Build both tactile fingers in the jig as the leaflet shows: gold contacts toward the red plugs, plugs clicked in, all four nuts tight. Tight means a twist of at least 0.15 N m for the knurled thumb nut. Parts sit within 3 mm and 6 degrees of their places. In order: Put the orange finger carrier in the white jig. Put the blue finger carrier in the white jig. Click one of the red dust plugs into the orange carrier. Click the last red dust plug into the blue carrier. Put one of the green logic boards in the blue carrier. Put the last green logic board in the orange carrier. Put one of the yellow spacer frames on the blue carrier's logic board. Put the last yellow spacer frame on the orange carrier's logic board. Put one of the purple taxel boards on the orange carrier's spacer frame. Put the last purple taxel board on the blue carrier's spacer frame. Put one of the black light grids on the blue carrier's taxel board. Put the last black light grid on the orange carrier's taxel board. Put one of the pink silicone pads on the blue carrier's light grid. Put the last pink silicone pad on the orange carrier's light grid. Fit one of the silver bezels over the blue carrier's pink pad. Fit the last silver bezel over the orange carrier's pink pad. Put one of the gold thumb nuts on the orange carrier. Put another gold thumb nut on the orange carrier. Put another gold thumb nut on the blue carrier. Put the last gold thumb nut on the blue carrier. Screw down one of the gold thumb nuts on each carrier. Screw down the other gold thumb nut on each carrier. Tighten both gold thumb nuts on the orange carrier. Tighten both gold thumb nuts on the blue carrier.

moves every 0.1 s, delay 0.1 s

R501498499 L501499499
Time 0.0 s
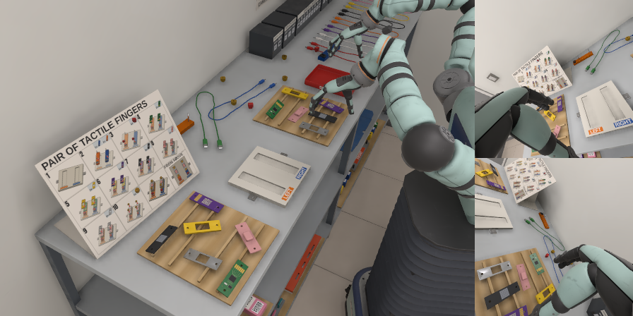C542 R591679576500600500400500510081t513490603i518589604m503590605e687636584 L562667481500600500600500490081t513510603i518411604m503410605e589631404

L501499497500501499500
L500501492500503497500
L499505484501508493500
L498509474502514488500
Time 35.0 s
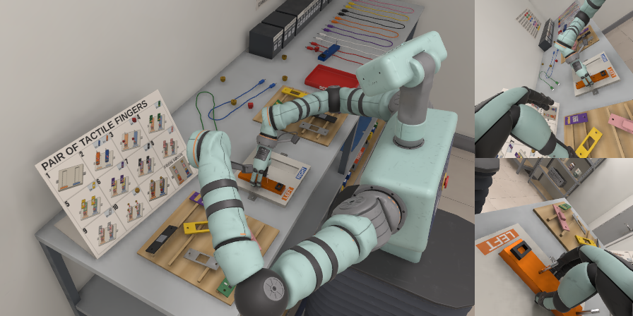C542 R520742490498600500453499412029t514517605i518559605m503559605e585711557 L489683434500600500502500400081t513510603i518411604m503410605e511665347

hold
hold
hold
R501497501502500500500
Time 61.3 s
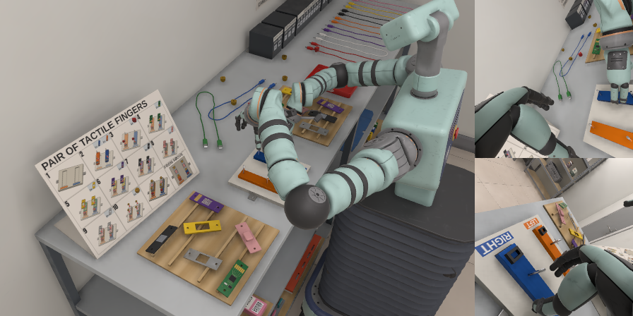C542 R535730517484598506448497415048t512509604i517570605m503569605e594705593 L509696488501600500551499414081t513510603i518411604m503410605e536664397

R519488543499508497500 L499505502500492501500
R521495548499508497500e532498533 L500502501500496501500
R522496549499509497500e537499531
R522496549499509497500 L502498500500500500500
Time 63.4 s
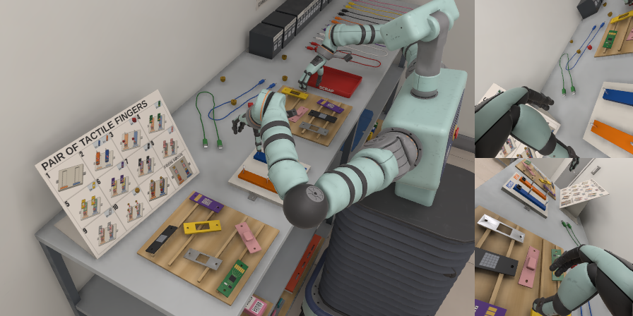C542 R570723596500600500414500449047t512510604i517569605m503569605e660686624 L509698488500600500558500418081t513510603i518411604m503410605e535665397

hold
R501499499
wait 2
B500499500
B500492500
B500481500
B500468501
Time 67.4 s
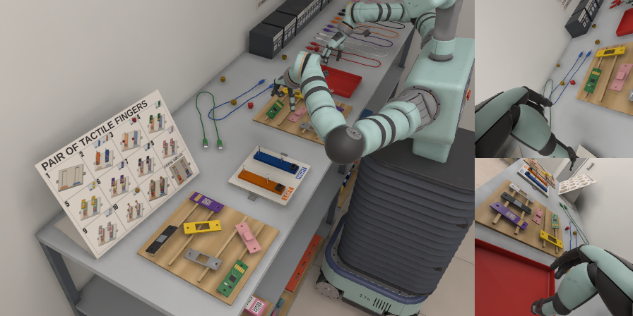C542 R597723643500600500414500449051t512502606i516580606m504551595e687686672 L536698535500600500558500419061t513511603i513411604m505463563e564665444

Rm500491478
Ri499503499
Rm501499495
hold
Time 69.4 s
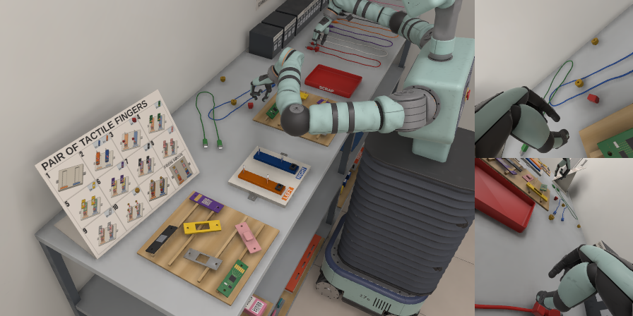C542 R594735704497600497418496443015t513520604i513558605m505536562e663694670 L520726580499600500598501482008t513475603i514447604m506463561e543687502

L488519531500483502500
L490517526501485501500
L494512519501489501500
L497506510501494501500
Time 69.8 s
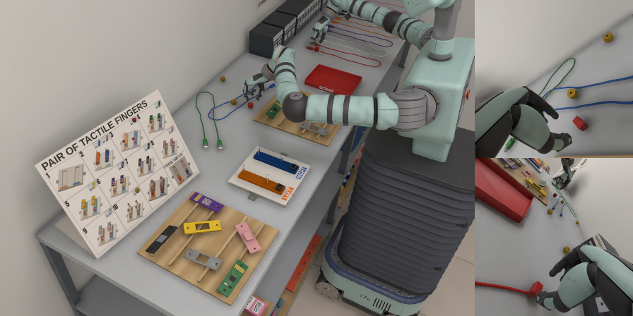C542 R593736707497600498418496443017t513518604i513560605m505536563e662694670 L515734593498600499600502505017t513481605i513440605m505463563e548690520

L499502503
L500500499
hold
hold
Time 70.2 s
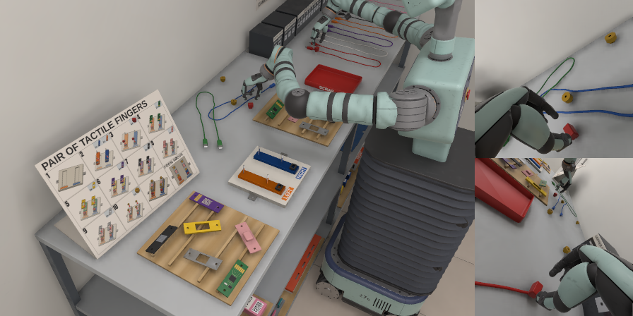C542 R593736707497600498418497443017t513518604i513560605m505536563e662694670 L514736595497600500600503508017t513481605i513440605m505463563e548691521

hold
hold
R501497497
hold
hold
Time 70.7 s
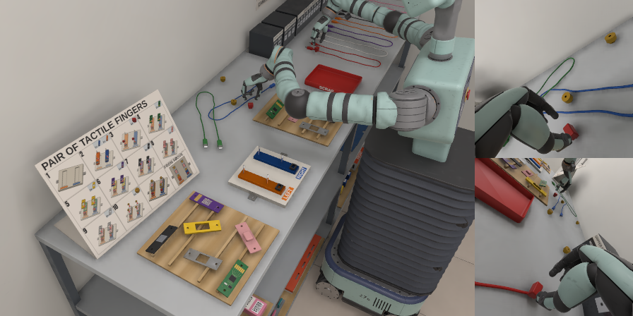C542 R593736707497600498418497443017t513518604i513560605m505536563e662694670 L514736595497600500600503508017t513481605i513440605m505463563e548691521

R500499498 L501499498
R501505498500498500500 L500505498
R501510499500496500500 L500511498500499500500
R501511500500495500500 L500512498
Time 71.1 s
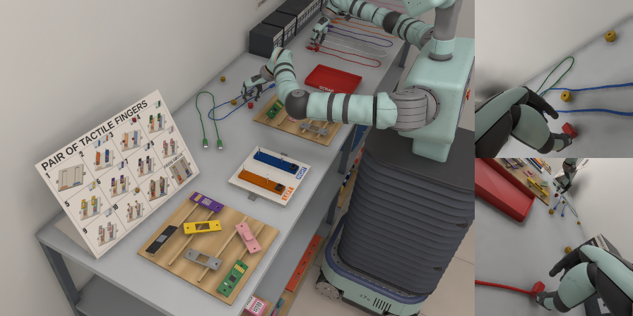C542 R593739707497600498419496441017t513518604i513560605m505536563e660694670 L514738595497600500600503509017t513481605i513440605m505463563e549692522

R501510499501494500500 L500511498500499500500
R501507498 L500508498
R501504497 L501504498
R502501497 L501501498
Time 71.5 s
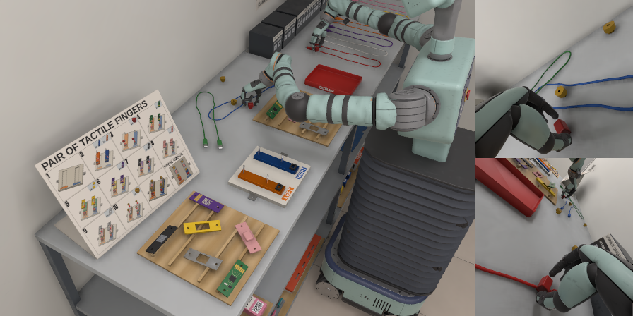C542 R593743707497600498423497437017t513518604i513560605m505536563e656695668 L514743594497600499599503510017t513481605i513440605m505463563e549694522

hold
R501498498
hold
hold
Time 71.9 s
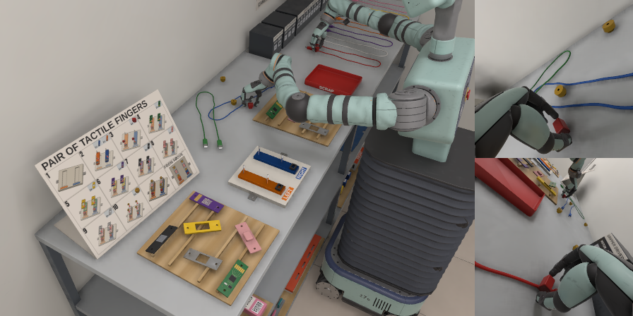C542 R593743707497600498423497437017t513518604i513560605m505536563e656695668 L514743594497600499599503510017t513481605i513440605m505463563e549694522

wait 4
R501497497
hold
hold
R502498498t500502500i500499500 Lt500496500i500502500
R502499498t500505500i500497500 L501498498500499500500t500494500i500505500
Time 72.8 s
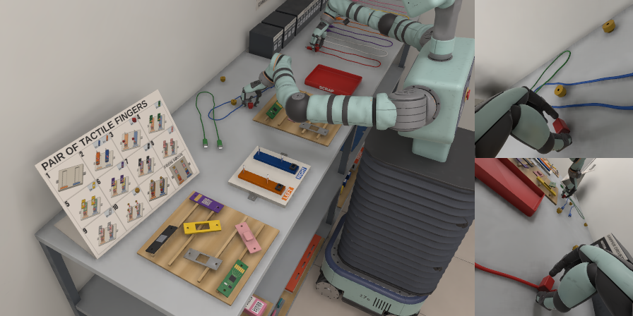C542 R593743707497600498423497437017t513518604i513560605m505536563e657696668 L514743594497600500599503510017t513481605i513440605m505463563e549694522

Lt500494500
R501498497t500504500i500497500 Lt500495500i500505500
Rt500504500i500497500 Lt500496500i500505500
Ri499497500 Lt499500500i500503500
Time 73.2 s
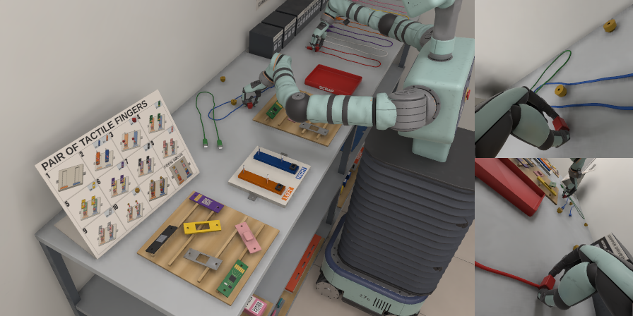C542 R594743707497600498423497437011t513523604i513557605m505536563e657696668 L514743594497600499599503511009t513476605i513445605m505463563e549694522

Rt499503500i499497500 Lt500494498i501506498m500500499
Rt499500500i499500500 Lt501487496i502512496m500500497
R501496498t500505499i501495499m500500499 L501497499t502481493i503516494
R501494498t501512496i502488496m500500497 L501495499m500500497
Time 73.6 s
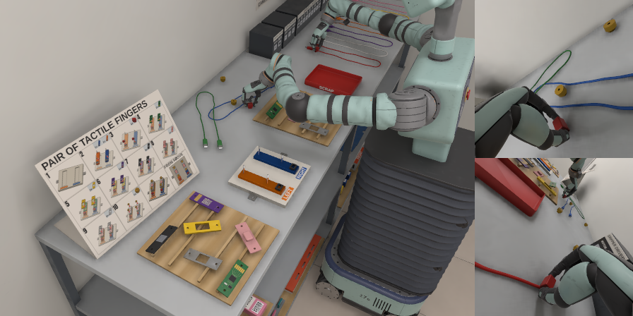C542 R594743707497600498423497437009t513525605i512556605m505536563e657696669 L514743594497600499599503511007t513474604i513447605m505463561e549694522

R501491498t502517494i503484494 L501491498i502516494m500500497
R501487497m500500497 L501487498
R501481497i503485495m500500497 L501482499i502517494m500500497
R501479498i502485495 L501479498
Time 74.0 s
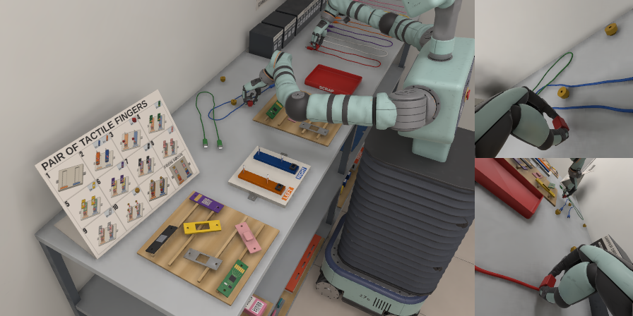C542 R594739707497600498423497437006t513527604i513554604m505537559e658694669 L514739594497600499599503511006t513473604i513447605m505463558e549692522

R501485498m500500497 L501486498
Lm500500498
L500498499
Rm500500498
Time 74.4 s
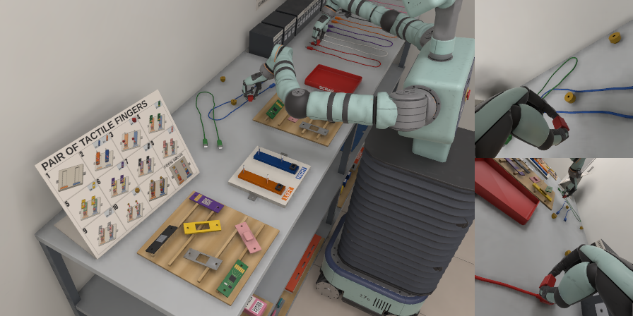C542 R594735707497600498423497437006t513527604i513554605m505537556e658692670 L514735594497600499599503511006t513473604i514447605m505463555e548690522

Lt502484495m500500498
hold
R504496495500501500500m500501498 L502497497500502500500
R508492490500502500500 L502495494500505500500
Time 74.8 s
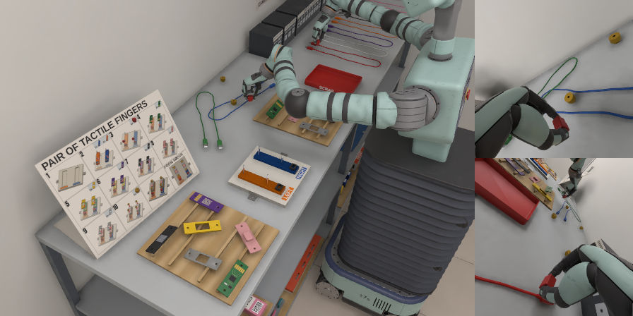C542 R594734706497600498422497437006t513527604i513554605m506537554e660693670 L514734594497600499600503509007t513474604i514447605m505463553e548690521

R514488483500504500500 L503494490500510500500
R520483475500506500500 L505494485500514500500
R523480471499506500500 L506494481500517500500
R524479469499506500500e545485501 L506494479500518500500
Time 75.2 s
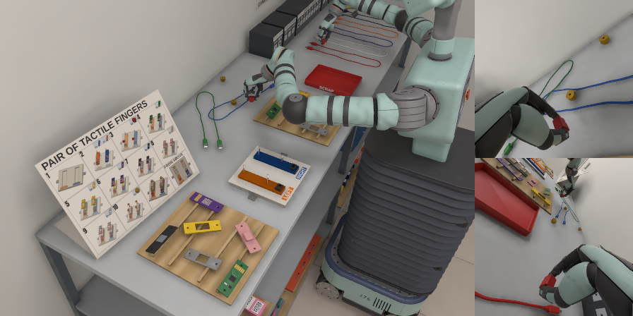C542 R601728697498600499418498443006t513527604i513554605m506538553e680692672 L515732589496600500599504489007t513474604i514447605m505463553e545690510

R521482473499506500500 L506495480500518499500
R516487479499505500500 L505494480500518499500t503483494m500499500
R509492487 L505495481500519500500
R504496495 L505495481500519500500
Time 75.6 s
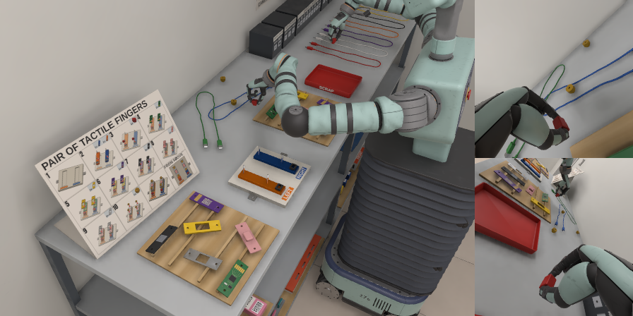C542 R608723688498600500414498449006t513527604i513554605m506538553e693685671 L518730580496600501592504462007t513474604i514447605m505462553e544690496

L505495480500518499500
R501498499499500500500 L505495480500518499500
R501498498 L505494480500518499500
L506494480500518499500
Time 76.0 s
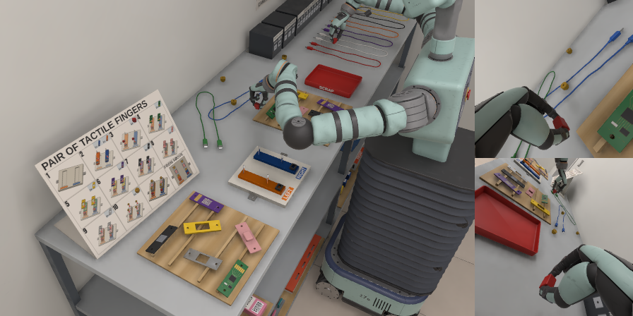C542 R608723688498600498414497449006t513527604i513554605m506538553e693685671 L520729572497600501578503438007t514474604i514447605m505462553e545689482

L506494480501518500500
L506495480500518500500
L505495480500518499500
L505494481500518499500
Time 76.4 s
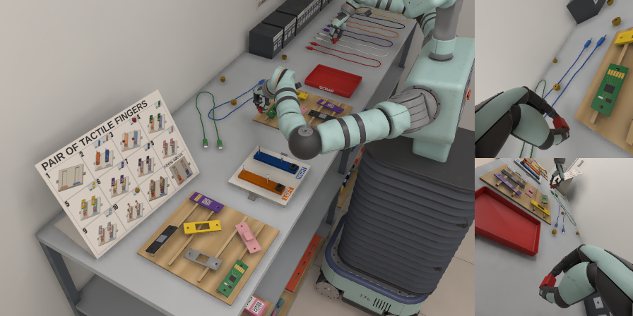C542 R608723688498600498414497449006t513527604i513554605m506538553e693685671 L522727564497600502558503419007t514474604i514447605m505462553e548687470

L505495481500518500500
L505495481500519500500
L506494480500519499500
L506495480500518499500
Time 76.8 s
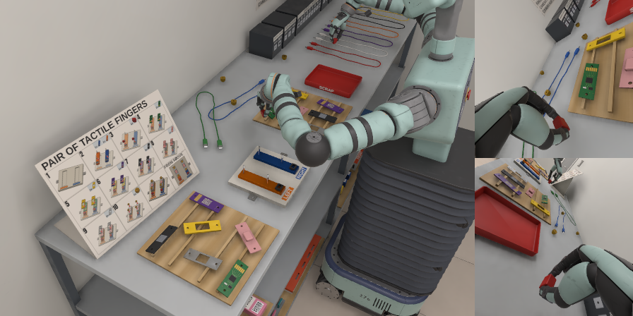C542 R608723688498600498414497449006t513527604i513554605m506538553e693685671 L525725556498600503533504406007t514474604i514447605m505462553e551684461

L505495481500518500500
L505495481499518500500
L505496483499516499500
L504496487500512499500
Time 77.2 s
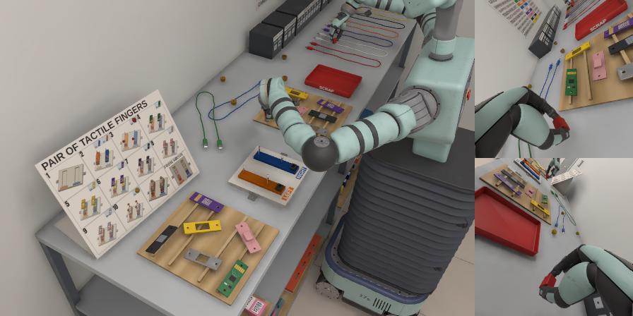C542 R608723688498600498414497449006t513527604i513554605m506538553e693685671 L527723548499600503507503400007t514474604i514447605m505462553e554683456

L503497492500507500500
L501498496500503500500
hold
hold
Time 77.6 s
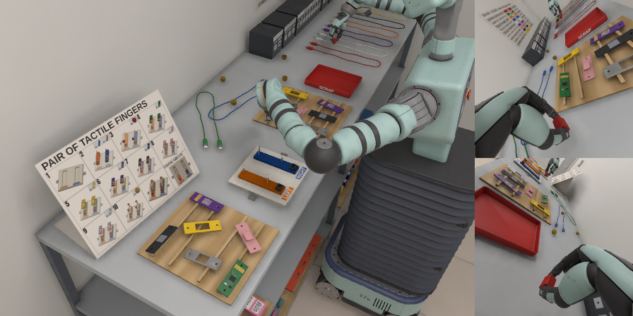C542 R608723688498600498414497449006t513527604i513554605m506538553e693685671 L527723546500600503500503400007t514474604i514447605m505462553e555683454

hold
hold
hold
R501499501
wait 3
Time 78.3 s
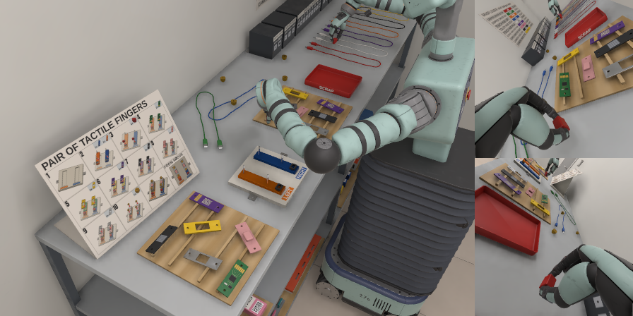C542 R608723689498600498414497449006t513527604i513554605m506538553e693685671 L527723546500600503500503400007t514474604i514447605m505462553e554683455

B500503500
B500513500
B500527500
B501539500
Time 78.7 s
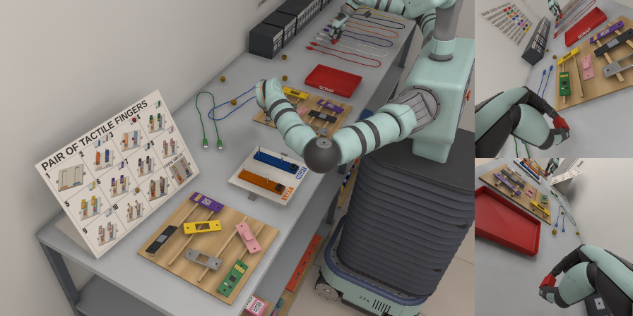C542 R606724685497600497414496449006t513527604i513554605m506538553e690685666 L525722542499600503500503400007t514474604i514447605m505462553e552683449

B501549500
L499500496 B501557500
B501560500
B501559500
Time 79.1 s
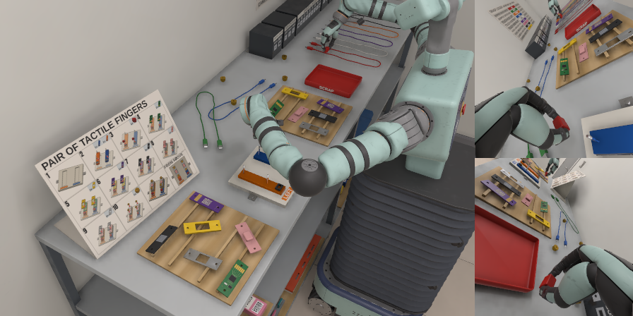C542 R593723663498600498414497449006t513527604i513554605m506538553e678685646 L512723520500600503501503400007t514474604i514447605m505462553e539683429

R502499501 B501554500
B501546500
B501535500
B500523500
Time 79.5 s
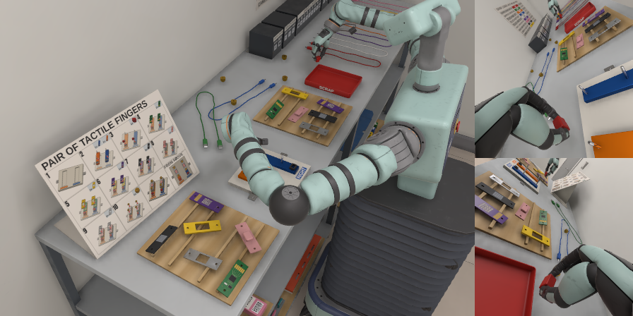C542 R582722644498600499414498449006t513527604i513554605m506538553e667685628 L501723502500600504500504400007t514474604i514447605m505462553e529683411

hold
hold
hold
hold
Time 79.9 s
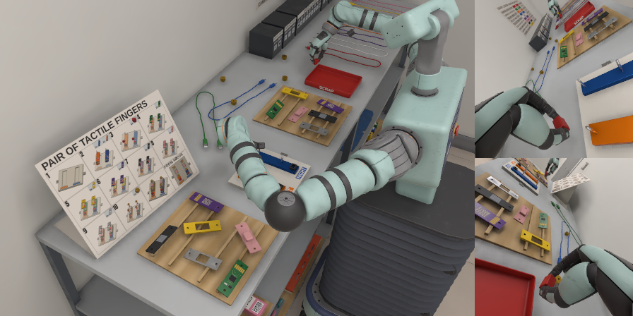C542 R582723644498600498414497449006t513527604i513554605m506538553e666685626 L501723501499600503500503400007t514474604i514447605m505462553e528683409

hold
hold
hold
hold
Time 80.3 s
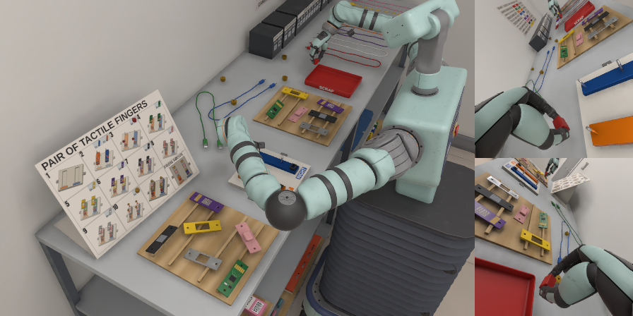C542 R581723643498600498414497449006t513527604i513554605m506538553e666685626 L500723501500600503500503400007t514474604i514447605m505462553e528683409

hold
hold
L509500494500504500500
L519501489500508499500
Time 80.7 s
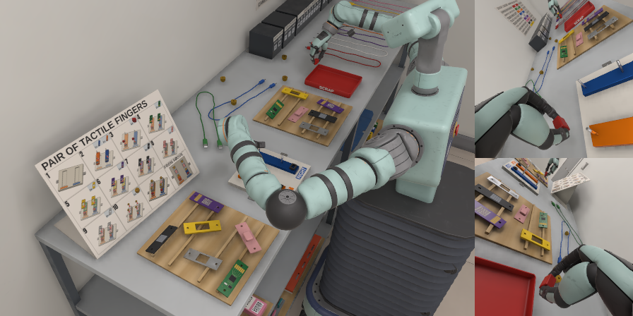C542 R581723644498600498414497449006t513527604i513554605m506538553e666685626 L502723500500600503498503400007t514474604i514447605m505462553e529682408

L530502483500512498500
L538502479500516498500
L542503477500519498500
L543504476499519498500
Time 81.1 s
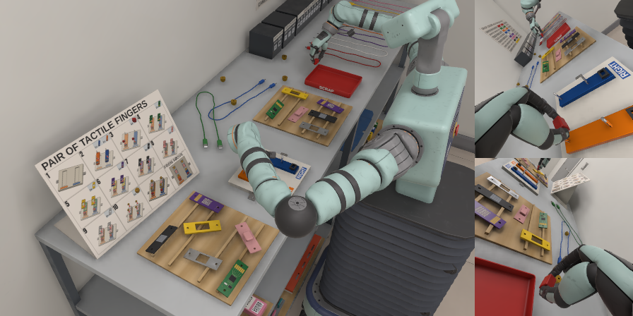C542 R582723643498600498414497449006t513527604i513554605m506538553e666685626 L517725492502600503476503403007t514474604i514447605m505462553e534679401

L542508477499519497500
L538514480499518497500
L524518487499513498500
L510519494499507498500
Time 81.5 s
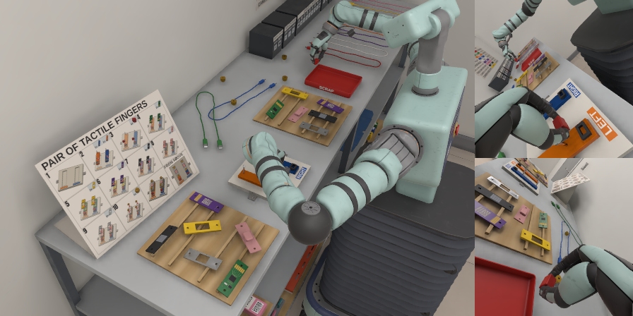C542 R582723643498600498414497449006t513527604i513554605m506538553e666685626 L532730484505600501453503412007t514474604i514447605m505462553e539678396

L503513498500503499500
hold
hold
hold
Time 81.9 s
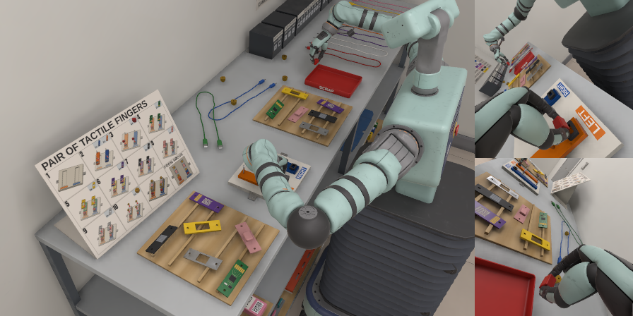C542 R581723643498600498414497449006t513527604i513554605m506538553e666685626 L533734484506600501451504413007t514474604i514447605m505462553e539681396

L501500498500501501500
L501503498501501502500
L501503498
L501502499
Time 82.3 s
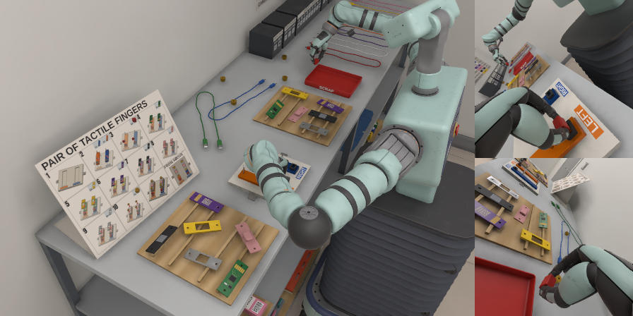C542 R581723644498600498414497449006t513527604i513554605m506538553e666685626 L533735483504600501450503414007t514474604i514447605m505462553e539681395

L501501500
hold
L501500499
L501500498
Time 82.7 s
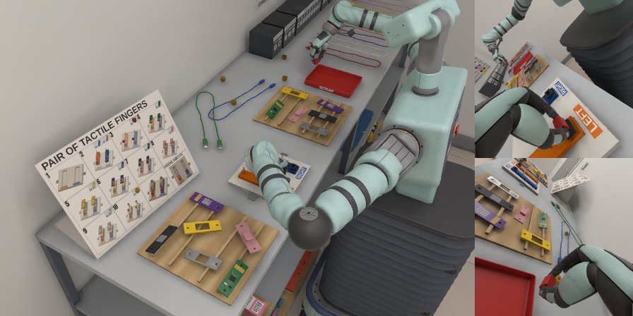C542 R582723643498600498414497449006t513527604i513554605m506538553e666685626 L533736483504600501450503414007t514474604i514447605m505462553e539681395

L500500498
hold
L500499500
L500499500
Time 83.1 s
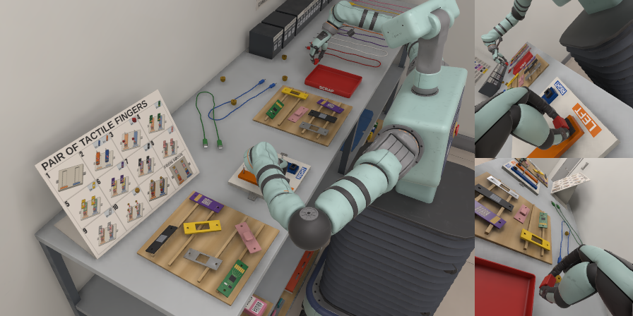C542 R581723644498600498414497449006t513527604i513554605m506538553e666685626 L533736483504600501450503414007t514474604i514447605m505462553e539681395

L501500500
hold
L501500499
hold
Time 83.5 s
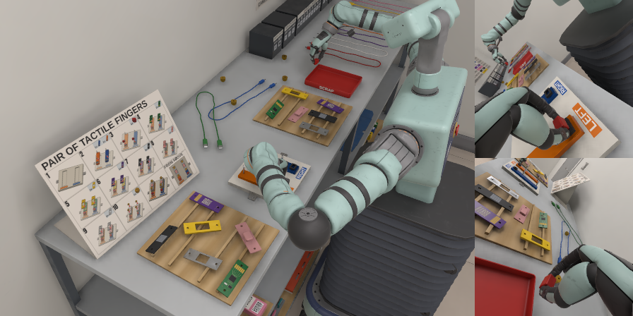C542 R581723643498600498414497449006t513527604i513554605m506538553e666685626 L533737483504600501450503414007t514474604i514447605m505462553e539682395

hold
hold
L501499499t504475490i504524489
L501500499t505471487i505528486
L501502499t504470486i505529486
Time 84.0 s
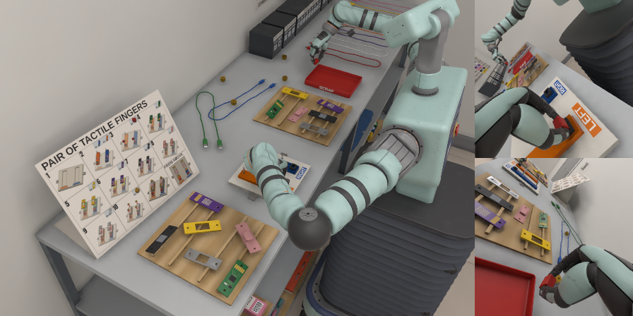C542 R582723643498600498414497449006t513527604i513554605m506538553e666685626 L533737483504600501450503414007t515474604i513447605m505462553e539682395

L500503499
L500504499
hold
L501505499
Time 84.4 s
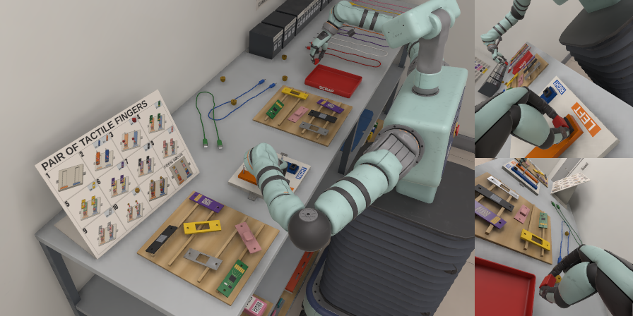C542 R582723643498600498414497449006t513527604i513554605m506538553e666686626 L533737483504600502450503414006t515473604i513448605m505462553e539682396

hold
L501502499
L500500499
hold
hold
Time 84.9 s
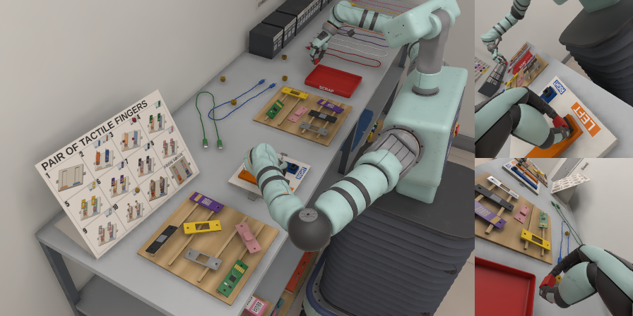C542 R582723644498600498414497449006t513527604i513554605m506538553e666686626 L533737483504600501450503414006t515473604i514447605m505462553e539682395

R498498489500499500500 L501500499t501477491i503523490
R495499478500498500500 L501499499t500492498i501508498
R493499466500497500500 Lt500501500i499500500
R491499455500495500500 Lt500501500i499499500
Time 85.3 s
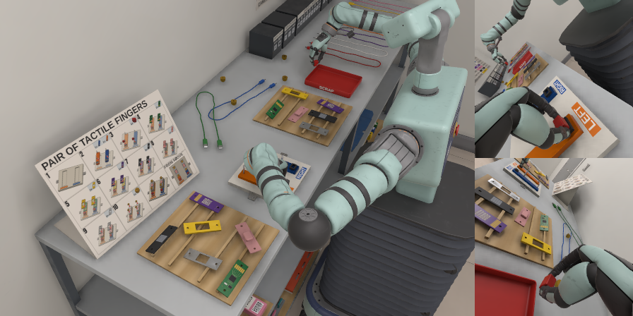C542 R580723637498600498415497448006t513527604i513554605m506538553e667685626 L533737483504600501450503414007t516474605i515447605m505462553e539682395

R489499450500494501500 Lt500501500i500498500
R488500449500494501500 L500498499t500502500i500498500
R488500449500495500500 L500490499t500506500i500495500m500500501
R489499449500495500500 L500482500500499500500t498506500i499494500m500501504
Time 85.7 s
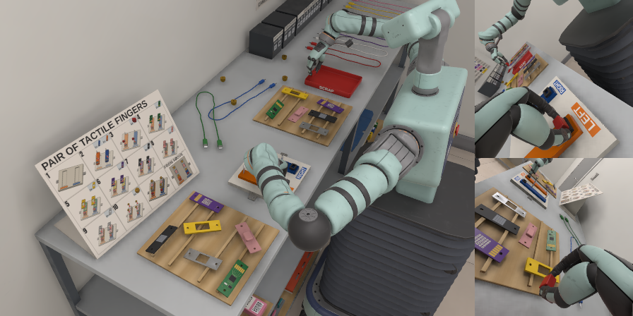C542 R574724616498600499419498441006t513527604i513554605m506538553e664687626 L533737483504600501450503414011t515477605i514444606m505462553e539681395

R489500449499494501500 L496477503500495501500t498504500i499496500m500502506
R489500449499494501500 L491477505500489501500i499499500m500501506
R489500448500495500500 L484483509500486501500t499500500m500500505
R488500448500495500500 L479489512500484501500t499500500m500500504
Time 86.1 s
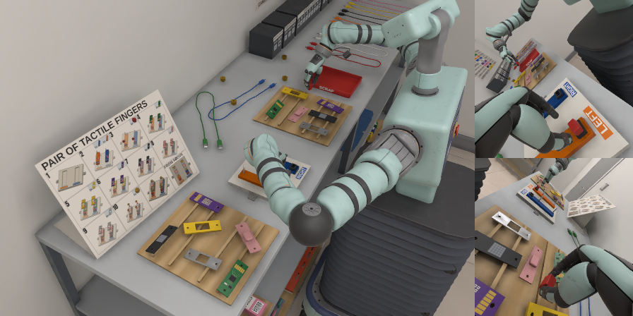C542 R569724593498600499425498434006t513527604i513554605m506538553e654691627 L530728485503600501460502408017t514481605i513440606m505464559e539676396

R487500449499494501500t503515495 L476492513500483501500m500500502
R488500449499494501500 L476493513499483501500m500500501
R489500449500494500500 L478493513499484502500
R489499449500495500500 L479493512500485502500
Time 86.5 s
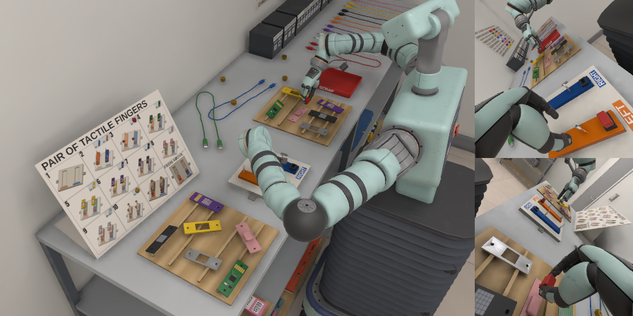C542 R563725571498600499430498428006t514527604i513554605m506538553e638696625 L519725491502600500484501401017t513481605i513440606m505464562e535678400

R489499449499495501500 L483494509500488501500
R489500449499494501500e456513481 L489496506500491501500
R489500449500494501500e455512478 L495497503
R489499449500495501500e456508475
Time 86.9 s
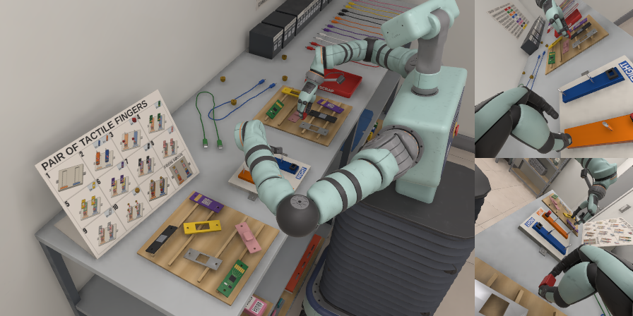C542 R558725549498600499437498423006t514527604i513554605m506538553e619700618 L512723495500600500500500400017t513481605i513440606m505464562e533678402

R489499449500495501500e458506472 L501498500
R489500450500495501500e460505469
R488500450499495501500e462505466
R488500450499495501500t500515495e466504464
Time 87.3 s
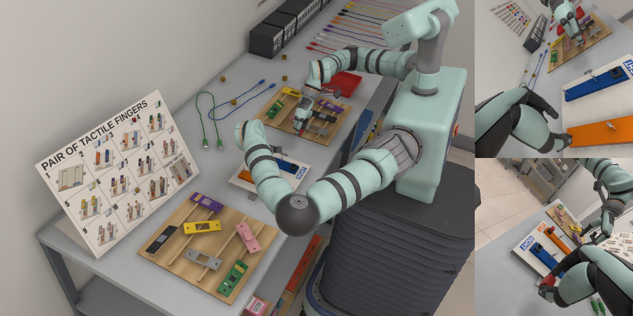C542 R552726526497600499443498418006t514527604i513554605m506538553e600701604 L512723495500600500500500400017t513481605i513440606m505464562e533678402

R489505452500495501500e471506463
R491510457500495501500
R495516473499496501500
R499518490
